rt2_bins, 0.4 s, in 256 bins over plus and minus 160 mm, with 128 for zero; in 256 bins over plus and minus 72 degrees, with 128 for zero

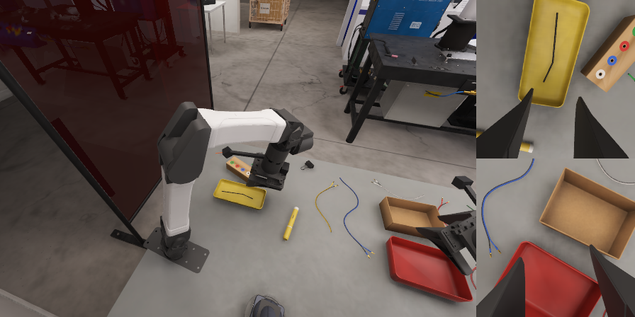R 351 -336 130, 35 24 -91, 71 -70 10, 75. L 320 164 112, 5 17 -98, 99 13 7, 50. Camera -86 32 646, 64 27 -72, 40 -92 0

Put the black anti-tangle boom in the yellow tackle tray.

0 128 128 128 128 128 128 0 128 128 140 124 127 130 86
